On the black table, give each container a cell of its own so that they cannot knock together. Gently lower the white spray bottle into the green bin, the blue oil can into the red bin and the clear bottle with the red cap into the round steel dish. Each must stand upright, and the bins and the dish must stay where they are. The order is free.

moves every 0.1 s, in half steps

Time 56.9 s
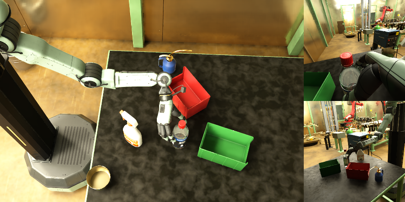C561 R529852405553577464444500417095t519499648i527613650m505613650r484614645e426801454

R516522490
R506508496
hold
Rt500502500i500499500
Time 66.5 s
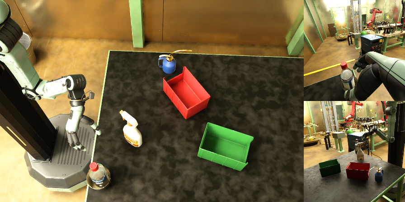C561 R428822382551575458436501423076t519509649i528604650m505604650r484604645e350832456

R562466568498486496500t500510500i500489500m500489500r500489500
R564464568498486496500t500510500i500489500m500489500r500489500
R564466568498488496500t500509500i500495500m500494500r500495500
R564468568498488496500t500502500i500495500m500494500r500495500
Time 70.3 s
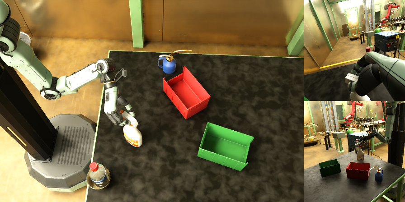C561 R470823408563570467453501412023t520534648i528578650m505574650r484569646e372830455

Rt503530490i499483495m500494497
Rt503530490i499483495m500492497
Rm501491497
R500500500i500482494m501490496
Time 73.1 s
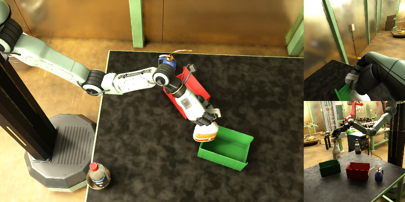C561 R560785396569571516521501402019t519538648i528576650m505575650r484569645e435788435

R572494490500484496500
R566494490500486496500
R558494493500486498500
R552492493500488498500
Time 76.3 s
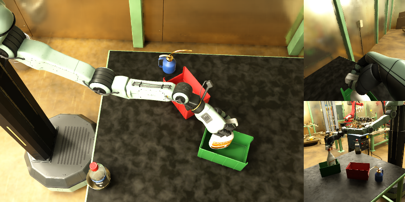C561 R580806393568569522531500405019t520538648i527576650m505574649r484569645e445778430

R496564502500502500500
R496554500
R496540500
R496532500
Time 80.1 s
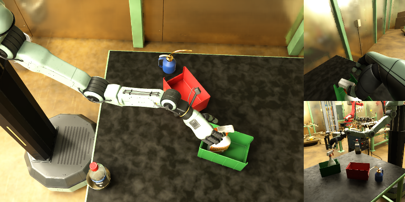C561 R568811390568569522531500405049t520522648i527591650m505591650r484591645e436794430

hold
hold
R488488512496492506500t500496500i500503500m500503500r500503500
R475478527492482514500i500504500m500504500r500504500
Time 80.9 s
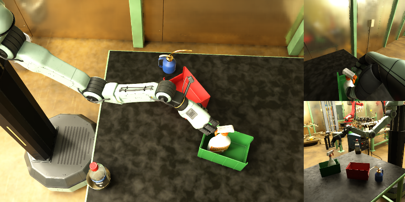C561 R559806402550582528554497416057t520519648i527594650m505595650r484595645e435797431

R471498561486468516500
R472502563486468516500
R472506565484468514500
R474508567484468514500
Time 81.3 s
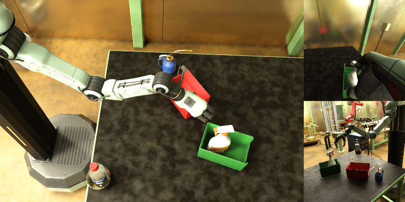C561 R552807416534590528572495431057t520519648i527594650m505595650r484595645e434799435

R474512569484468512500
R474514569484468510500
R474516569482468510500
R476514571482468510500
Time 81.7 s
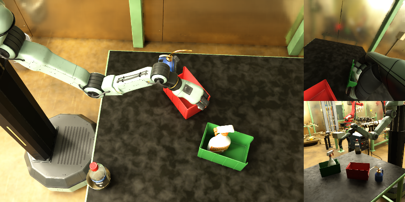C561 R546811431520596522587493451057t520519648i527594650m505595650r484595645e433802440

R474516571482468508500
R474518573482468506500
R474518571482468504500
R474518571482470504500
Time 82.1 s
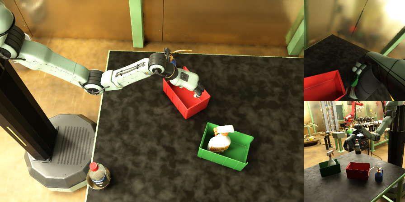C561 R540815446511599512596492474057t520519648i527594650m505595650r484595645e431806448

R472520571482470504500
R472520571480468502500
R474520571480468500500
R472520573482470498500
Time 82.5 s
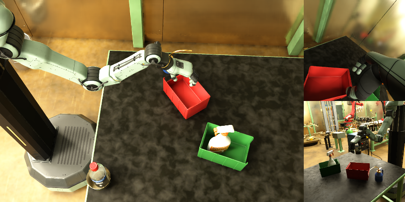C561 R534819461509600499600491499057t520519648i527594650m505595650r484595645e427811455

R472522573482470498500
R472522571482468496500
R472522571482468496500
R470524571482468494500
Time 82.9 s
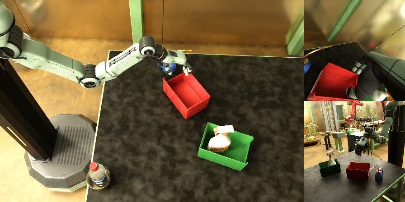C561 R528824477513598487597490524057t520519648i527594650m505595650r484595645e421816462

R470522569482470494500
R468524569484470492500
R470522569484468492500
R470524569484468490500
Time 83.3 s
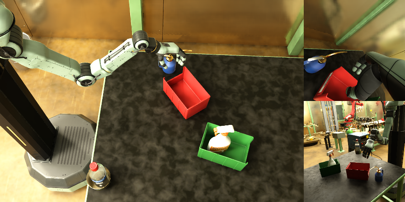C561 R523828490522595479589490545057t520519648i527594650m505595650r484595645e414821468

R470524569486468490500
R468524569486468488500
R468522567486470486500
R468526567488470488500
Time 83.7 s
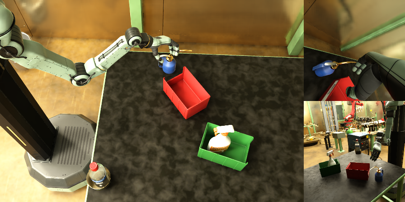C561 R516834507538589474572489568057t520519648i527594650m505595650r484595645e406826472

R468524567488468486500
R470524565490468486500
R469524561492470486500
R471522557492472486500
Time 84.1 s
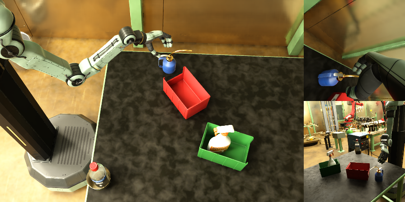C561 R510839521552582477553489584057t520519648i527594650m505595650r484595645e398830474

R475520549494476488500
R483514538496482490500
R490508520498490494500
hold
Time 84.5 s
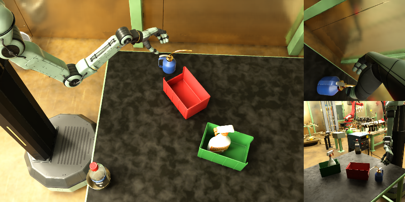C561 R507841528560578481543489590057t520519648i527594650m505595650r484595645e393832475

hold
hold
R512520496
R526540491
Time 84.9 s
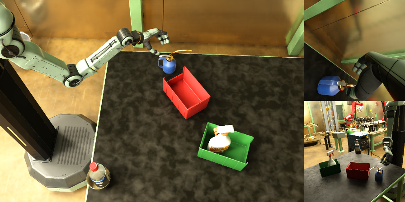C561 R509844527560578481543489590057t520519648i527594650m505595650r484595645e393832474

R538552487500498500500
R544558485
R542556487
R536548489500500500500
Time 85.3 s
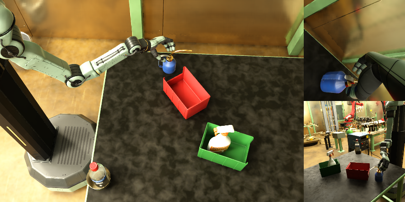C561 R518856524559578481542489590057t520519648i527594650m505595650r484595645e397830473

R528538491
R520526494
R512514496
hold
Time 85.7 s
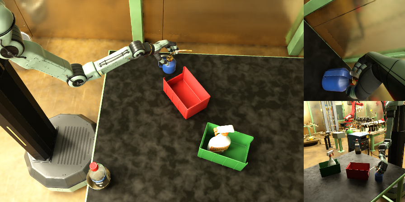C561 R522861523559578481542489590057t520519648i527594650m505595650r484595645e399829473

hold
R498500500t500502500i500498500m500498500r500498500
Rt500505500i500495500m500495500r500495500
Rr500495500
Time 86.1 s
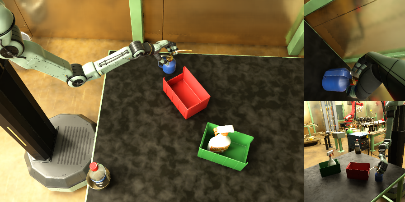C561 R522861523559578481542489590053t520520648i527592650m505593650r484593645e399829473

Rt500504500i500495500m500495500r500495500
Rt500503500i500495500m500495500r500495500
Ri500495500m500495500r500495500
Rt500503500i500495500m500495500r500495500
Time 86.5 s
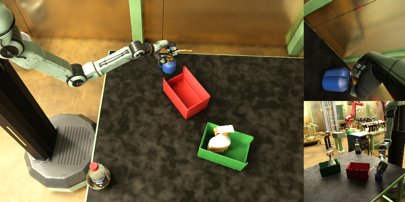C561 R522861523559578481542489590041t520525648i527585650m505585650r484585645e399829473

Rt500503500i500495500m500495500r500495500
Rt500503500i500495500m500495500r500495500
Rt500503500i500501500m500495500r500495500
Rt500499500i500501500m500495500r500495500
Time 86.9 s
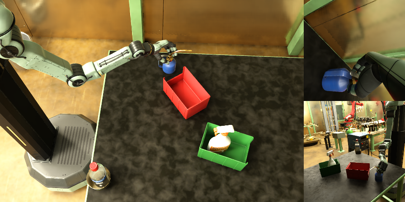C561 R522861523560578481542489590036t520527648i527583650m505580650r484579645e399829473

Ri500498500m499500500r500495500
Rt500509499i500493499m500498499
Rt501517497i500489498m500496498
Rt501515497
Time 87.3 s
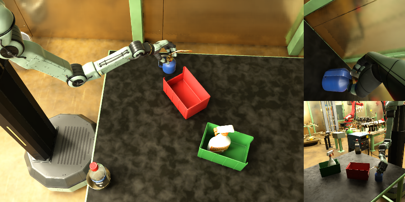C561 R522861523559578481542489590034t520528648i528582650m505580650r484575645e399829473

Rt501516496i499490497
hold
Rt501515497i499489497
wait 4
R502500502
hold
hold
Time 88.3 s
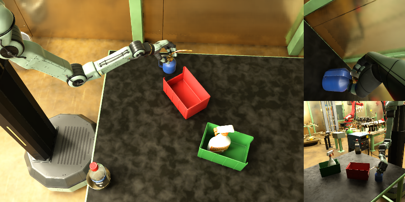C561 R522861523559578481542489590033t520529648i527581650m505579650r484575645e399829473

hold
R500480498
R500456496500502500500
R500432492500506500500t501516496
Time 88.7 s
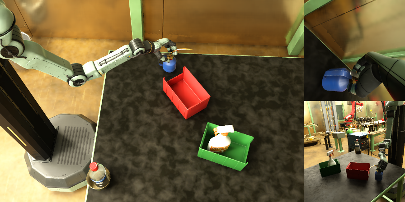C561 R522856523559578481543489590033t520529648i527582650m505579650r484575645e400829473

R498416484500510500500t501518496i500487497m500495499
R499410464500518500500t501521494i500486496m500494498
R503412446500528500500t501522494i500485496
R506424434500534500500t501524494i499483496m501493498r500499500
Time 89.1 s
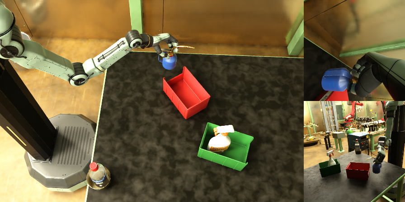C561 R522837514555578472557489581031t520530648i528582650m505578649r484575645e402828474

R510436430500536500500r500498500
R520448429498538500500
R530456429498538500500
R540466429498538500500
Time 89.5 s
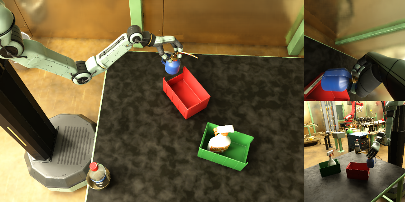C561 R526827497545579458577489563030t520530648i528582651m505577649r484573645e407825474

R548476429498538500500i499481495
R550482429498536500500
R548486431500532498500
R541488441500528498500
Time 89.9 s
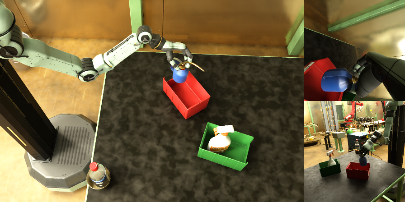C561 R536824481533579448591489541030t520530648i529582651m505577649r484573645e416818474

R531492455498522498500
R517494476498512498500
hold
hold
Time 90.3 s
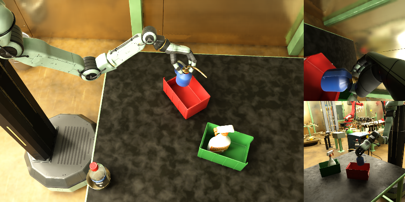C561 R539824477529578445594489533030t520530648i529582651m505577649r484573645e420815473

Rt503523493i498482494
R498500500
R500522502500498498500
R500546502498498496500
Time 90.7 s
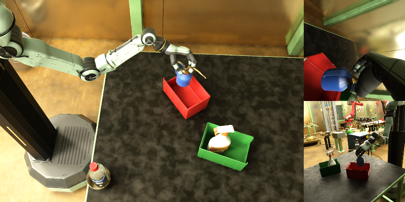C561 R539827477530578445593488534030t520530648i528582651m505576649r484573645e419816473

R498568500498498496500
R498578502
R498580500
R498576500
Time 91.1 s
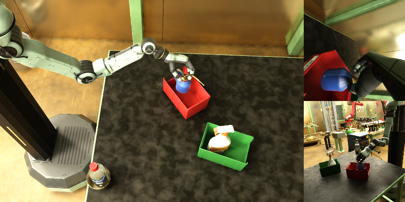C561 R539842477531577444593487535030t521530648i528582651m505576649r484573645e414820472

R498568500
R498556500t502523494m500496499
R500542502
R498534502
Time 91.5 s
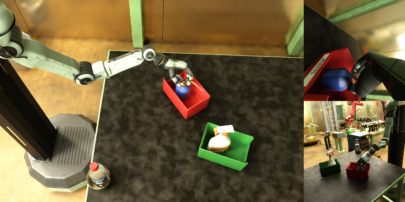C561 R539856477531577444593487535030t521530648i528582651m505576649r484573645e412822471

R498528500
R498520500
R498510500
R498502500
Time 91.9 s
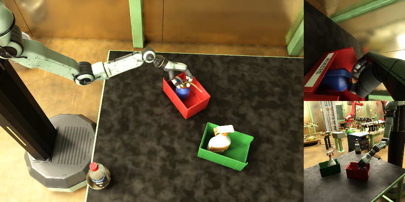C561 R539860477532577444593487535030t520530648i528582650m505576649r484573645e411822471

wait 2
R500502498t501518495i499486496m501498499
Rt500506499i499495499m500499500
R500502500500500500500t500499500i500501500m500501500
Rr500501500
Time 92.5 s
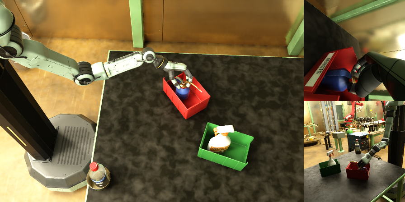C561 R539860477532577444593487535033t520528649i528583651m504577649r484573645e411823471

Rt500499500i500501500m500501500r500502500
Ri500501500m500502500
Rt500498500i500503500m500504501r500504500
Rt500494500i500506500m500511501r500509500
Rt500491500i499508500m501516501r500515500
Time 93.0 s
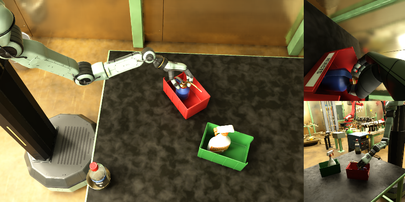C561 R539860477532577444593487535043t520524649i528588651m504584650r484580645e411823471

Rt499494500i499505499
Rt499498500m501505500r500509500
Rm500499500
R500498500t499500500i500501500m500499500r500503500
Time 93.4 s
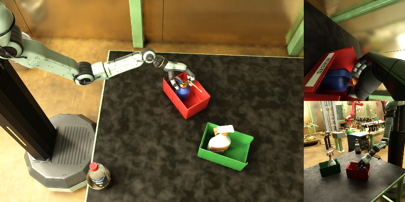C561 R539860477532577444593487535053t519520649i527592650m505592650r484592645e411822471

R494488508t500496500i500504500m500503500r500505500
R488474518t500495500i500505500m500505500r500506500
R483456530
R477444539
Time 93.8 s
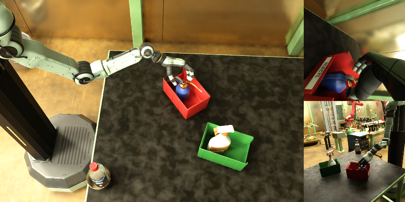C561 R536853482532577444593487535062t519516649i527596650m505596650r484598645e410823473

R471434549i500501500m500501500
R469428553
R469426553
R471432547
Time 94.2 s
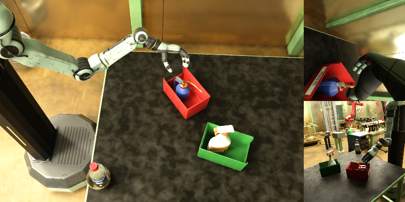C561 R530838493533577445592486535063t519515649i527597650m505597650r484598645e409822478

R483458528
hold
hold
hold
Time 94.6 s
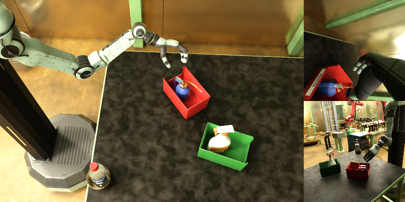C561 R528834496532577444593487535063t519515649i527597650m505597650r484598645e409821480

hold
hold
hold
hold
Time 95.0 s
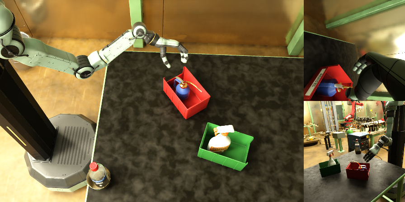C561 R528834496532577444593487535063t519515649i527597650m505597650r484598645e409821480

hold
hold
hold
hold
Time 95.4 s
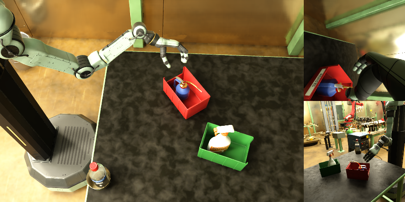C561 R528834496532577444593487535063t519515649i527597650m505597650r484598645e409821480

hold
hold
hold
hold
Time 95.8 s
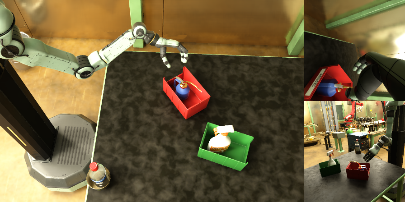C561 R528834496532577444593487535063t519515649i527597650m505597650r484598645e409821480

done
